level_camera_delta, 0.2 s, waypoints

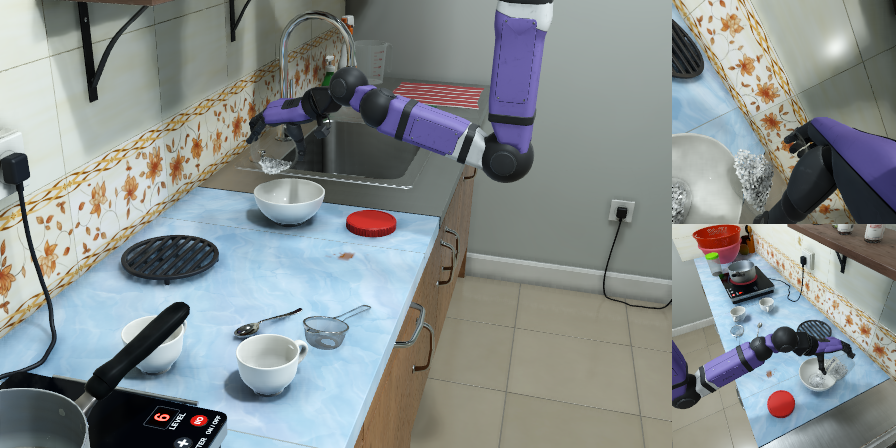R -122 495 1522, -20 88 43, -95 -29 15, 93, tips 15 -11 121, 22 101 120, 4 95 124, -12 94 120, -28 94 103. Base. Camera 645, 1 40 91, 100 -2 0

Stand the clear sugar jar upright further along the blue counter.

R476496501485503510485t499523502i499488503m500490500r500497500l500500500
